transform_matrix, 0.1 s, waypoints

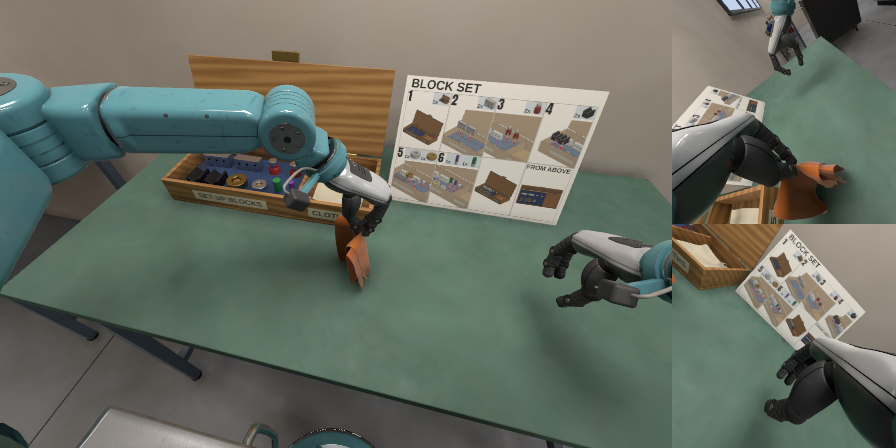R 418 -276 129, 0 0 -100, 100 0 0, 34, tips 15 22 124, 21 71 125, 4 72 125. L 459 34 140, 0 0 -100, -37 93 0, 0, tips 14 -39 125, 21 -51 125, 2 -48 123. Base. Head 12 48. Camera 150 16 490, 66 14 -74, 21 -98 0
right matrix: 0.003 1.000 0.000 0.418 1.000 -0.003 0.001 -0.276 0.001 0.000 -1.000 0.129; gripper: 0.034; thumb: 0.015 0.022 0.124; index: 0.021 0.071 0.125; middle: 0.004 0.072 0.125
left matrix: -0.931 -0.365 -0.004 0.459 -0.365 0.931 -0.002 0.034 0.005 0.000 -1.000 0.140; gripper: 0.000; thumb: 0.014 -0.039 0.125; index: 0.021 -0.051 0.125; middle: 0.002 -0.048 0.123
base: 0.000 0.000 0.000
head: 0.211 0.836

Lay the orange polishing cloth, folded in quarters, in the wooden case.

right matrix: 0.003 1.000 -0.010 0.418 1.000 -0.003 -0.001 -0.275 -0.001 -0.010 -1.000 0.129; gripper: 0.035; thumb: 0.015 0.022 0.125; index: 0.021 0.072 0.125
left matrix: -0.906 -0.424 -0.002 0.461 -0.424 0.906 -0.002 0.039 0.003 -0.001 -1.000 0.144; thumb: 0.020 -0.076 0.105; index: 0.018 -0.026 0.112; middle: 0.005 -0.040 0.119
base: 0.000 0.001 0.000
